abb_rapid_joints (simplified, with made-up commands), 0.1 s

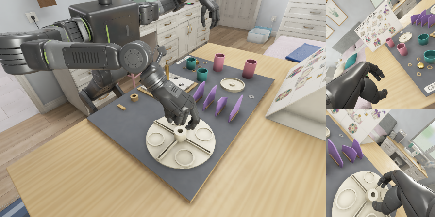R joints 109 45 -102 83 -95 53 -153, 631 -201 972, 1 1 -100, 96 27 1, 44, tips 15 15 124, 24 75 126, 7 74 126, -10 42 57, -22 42 51. L joints 94 96 -57 128 89 -84 32, 358 423 1047, 1 0 -100, -100 -1 -1, 30, tips 15 -25 124, 24 -69 125, 7 -69 125, -10 -40 66, -21 -39 59. Torso joints 230. Base. Camera 841 -497 1341, -51 55 -66, 76 65 -5
T_ROB_R: MoveAbsJ [109.2,45.3,-102.0,83.3,-95.0,53.1,-153.0], v10, fine, tool0;
T_ROB_R: g_MoveTo 43.8;
T_ROB_R: Set_thumb [14.9,15.4,124.4];
T_ROB_R: Set_index [24.0,74.8,125.6];
T_ROB_R: Set_middle [6.6,73.7,125.6];
T_ROB_R: Set_ring [-9.9,42.5,56.5];
T_ROB_R: Set_little [-21.8,41.6,51.2];
T_ROB_L: MoveAbsJ [94.4,95.9,-56.7,127.7,88.7,-84.3,32.4], v10, fine, tool0;
T_ROB_L: g_MoveTo 29.8;
T_ROB_L: Set_thumb [15.0,-24.5,124.3];
T_ROB_L: Set_index [24.2,-69.4,125.5];
T_ROB_L: Set_middle [6.6,-69.3,125.5];
T_ROB_L: Set_ring [-9.7,-39.9,65.9];
T_ROB_L: Set_little [-21.0,-38.7,59.2];
Set_torso [230.2];
Set_base [0.0,0.0,0.0];

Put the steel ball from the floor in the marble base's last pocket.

T_ROB_R: MoveAbsJ [114.6,47.4,-99.3,85.1,-91.4,60.0,-154.7], v300, fine, tool0;
T_ROB_R: g_MoveTo 58.4;
T_ROB_R: Set_thumb [14.9,9.8,124.4];
T_ROB_R: Set_index [24.0,83.1,125.5];
T_ROB_R: Set_middle [6.6,83.4,125.5];
T_ROB_R: Set_ring [-9.9,40.5,63.5];
T_ROB_R: Set_little [-20.8,39.6,57.2];
T_ROB_L: MoveAbsJ [94.4,95.9,-56.6,127.8,88.7,-84.4,32.5], v10, fine, tool0;
T_ROB_L: g_MoveTo 29.4;
T_ROB_L: Set_thumb [15.2,-24.5,124.3];
T_ROB_L: Set_ring [-9.8,-40.6,65.0];
T_ROB_L: Set_little [-21.4,-39.4,58.5];
Set_base [-0.1,0.0,0.0];
